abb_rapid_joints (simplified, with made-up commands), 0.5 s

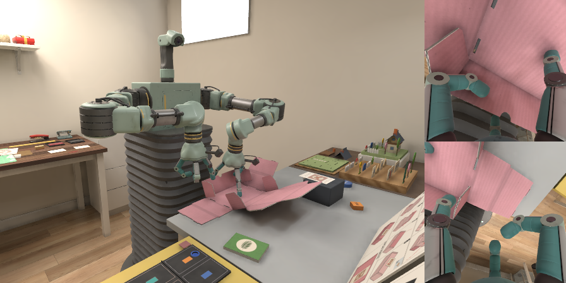R joints 87 41 -91 125 -128 106 -37, 398 -151 898, 1 3 -100, -4 -100 -3, 64, tips 0 -82 147, 16 9 109, -17 9 108. L joints 84 23 -103 115 -122 100 33, 363 80 826, -17 8 -98, 87 -46 -19, 114, tips 0 94 141, 17 -9 108, -71 -41 146. Torso joints 335. Base. Camera 1034 -678 1236, -70 67 -22, 69 72 1
T_ROB_R: MoveAbsJ [86.5,40.7,-90.5,124.9,-127.8,105.9,-36.9], v10, fine, tool0;
T_ROB_R: g_MoveTo 63.5;
T_ROB_R: Set_thumb [0.0,-81.8,146.6];
T_ROB_R: Set_index [16.0,9.3,108.6];
T_ROB_R: Set_middle [-16.6,9.0,108.1];
T_ROB_L: MoveAbsJ [84.4,23.1,-102.7,114.6,-122.2,100.1,33.2], v10, fine, tool0;
T_ROB_L: g_MoveTo 113.9;
T_ROB_L: Set_thumb [0.0,94.3,141.4];
T_ROB_L: Set_index [16.6,-9.3,108.1];
T_ROB_L: Set_middle [-70.5,-40.9,146.5];
Set_torso [335.5];
Set_base [0.0,0.0,0.0];

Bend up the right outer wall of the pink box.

T_ROB_R: MoveAbsJ [59.9,76.9,-77.9,133.3,-118.4,70.0,-35.3], v300, fine, tool0;
T_ROB_R: Set_thumb [0.0,-82.1,146.6];
T_ROB_R: Set_index [15.8,9.3,108.5];
T_ROB_R: Set_middle [-16.7,9.1,108.0];
T_ROB_L: MoveAbsJ [83.6,21.9,-103.8,111.3,-120.3,100.7,30.5], v30, fine, tool0;
T_ROB_L: g_MoveTo 96.0;
T_ROB_L: Set_thumb [0.0,69.5,150.6];
T_ROB_L: Set_index [16.7,-9.3,108.0];
T_ROB_L: Set_middle [-70.2,-40.4,146.8];
Set_torso [338.0];
Set_base [0.1,-0.1,0.0];
